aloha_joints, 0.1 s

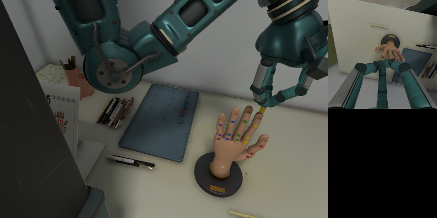R joints 62 5 128 -29 -96 -146, 189 -332 308, 0 -8 -100, 32 95 -7, 0, tips 0 -4 151, 6 4 151, -6 4 152. Torso joints 837. Base. Camera -163 -214 553, 72 19 -67, 28 -96 3
[1.086, 0.079, 2.226, -0.513, -1.682, -2.549, 0.00, 0.000, -0.004, 0.151, 0.006, 0.004, 0.151, -0.006, 0.004, 0.152, 0.837, 0.000, 0.000, 0.000]

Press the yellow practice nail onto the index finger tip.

[1.095, 0.060, 2.230, -0.488, -1.645, -2.553, 0.14, -0.001, 0.012, 0.141, -0.019, -0.008, 0.132, 0.022, -0.012, 0.128, 0.837, 0.000, 0.000, 0.000]
